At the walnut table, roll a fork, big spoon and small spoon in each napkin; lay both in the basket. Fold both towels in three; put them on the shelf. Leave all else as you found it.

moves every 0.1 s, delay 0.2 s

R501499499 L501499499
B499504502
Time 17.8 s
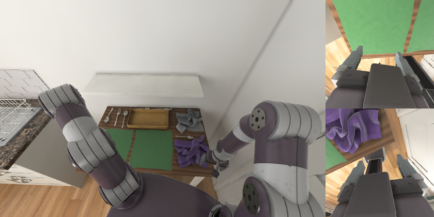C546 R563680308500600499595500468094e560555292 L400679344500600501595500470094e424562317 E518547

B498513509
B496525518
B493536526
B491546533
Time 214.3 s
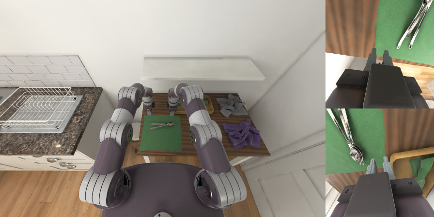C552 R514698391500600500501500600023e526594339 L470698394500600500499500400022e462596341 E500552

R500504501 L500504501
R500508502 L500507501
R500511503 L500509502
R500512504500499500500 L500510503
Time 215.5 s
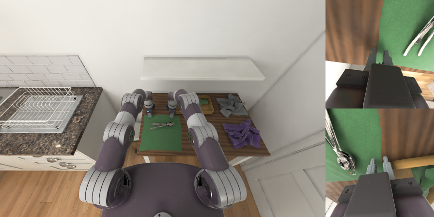C552 R514710394500600500500500600022e526607342 L470709397500600500499500400022e462608343 E500552

R500504498
hold
hold
hold
hold
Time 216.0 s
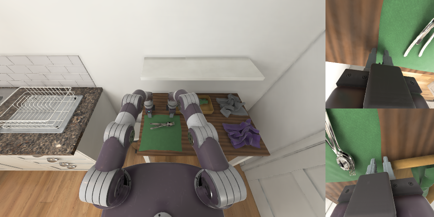C552 R514710395500600501500499600022e526607342 L470710397500600500499500400022e462609344 E500552

L500499501
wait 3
L500500499
R500503498 L500501499
R500502498 L500502500
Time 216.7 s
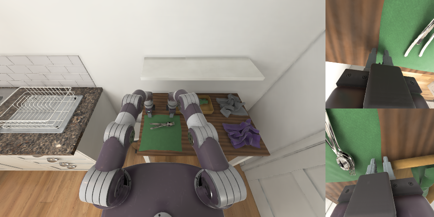C552 R514710395500600501500499600022e526607342 L470710398500600500499500400022e462610344 E500552

R500501498 L500502500
L500502499
L500502499
L500503498
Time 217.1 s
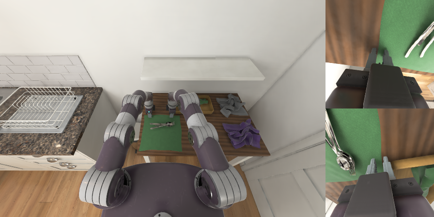C552 R514710395500600501500499600022e526607342 L470711397500600500499500400022e462610343 E500552

hold
R500501498499500500495 L500502498500500500496
hold
hold
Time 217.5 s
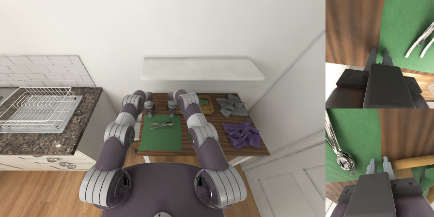C552 R514710395500600500500500600020e526607342 L470711398500600500499500400022e462611344 E500552

R500502498
R500502498499500500497
R500501497 L500502497
L500502497500500500497
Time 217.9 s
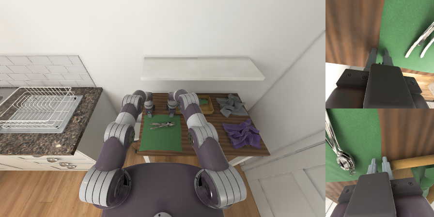C552 R514710395500600500500500600015e526608342 L470711398500600500499500400022e462610343 E500552

R500502497
R500502497500500501496 L500502498500500500496
hold
R500502497
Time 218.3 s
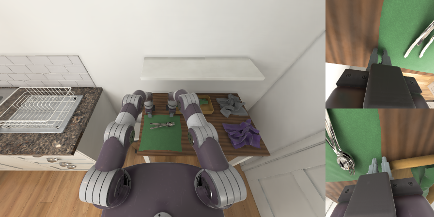C552 R514710394500600500500500600011e526608342 L470711397500600500499500400012e462610343 E500552

hold
R500502496499500500497 L500502497500500500496
hold
R500501496 L500501497
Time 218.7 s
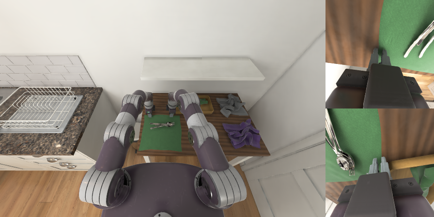C552 R514710394500600501500499600007e526607342 L470711397500600500499500400008e462610343 E500552

hold
R500502496 L500502497500499500497
hold
R500502496499500500497
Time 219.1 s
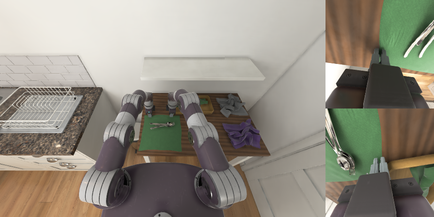C552 R514710394500600500500500600007e526607342 L470711397500600500499500400001e462609343 E500552

R500502496 L500502497
hold
hold
hold
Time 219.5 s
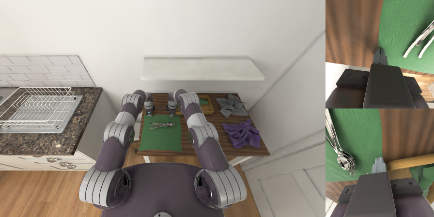C552 R514710394500600500500500600000e526607342 L470711397500600501500501400001e462609343 E500552

hold
R500501496
hold
R500502497
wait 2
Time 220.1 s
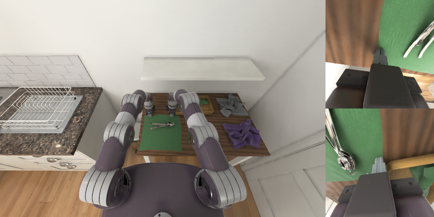C552 R514710393500600500500500600000e526606342 L470711397500600501500501400001e462609343 E500552

R500501497
hold
hold
R500502498
hold
hold
R500501498
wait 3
R500502498
hold
hold
R500501498
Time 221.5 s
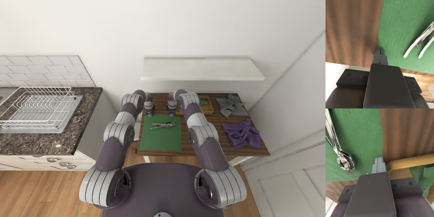C552 R514710394500600500500500600000e526607342 L470711397500600501500501400001e462609343 E500552

L499503497
hold
L500502497
R500502498
hold
R500501497
hold
hold
R500502498
hold
R500501498
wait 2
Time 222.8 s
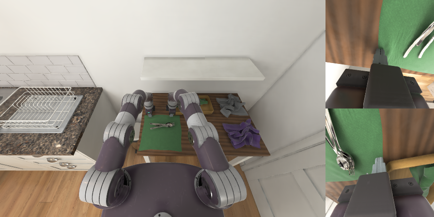C552 R514710393500600500500500600000e526606342 L470711396500600501500501400001e462609343 E500552

hold
R500502498
hold
R500501498
hold
L499503498
hold
R500502498 L500502498
hold
hold
R500501498
hold
hold
hold
R500502498
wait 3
R499500497 L499501498
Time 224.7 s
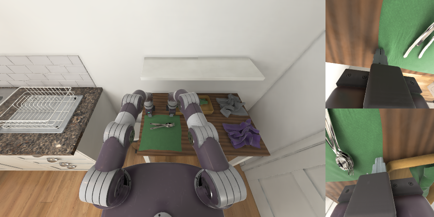C552 R514710394500600500500500600000e526607342 L470711397500600501500501400001e462609343 E500552

R498498497500500500507 L499499498499501501506
R496495497 L499496497
R495492497500500500517 L500494497500500500514
R493494496 L500493496500500500500
R491496495500500500515 L499494494499500500515
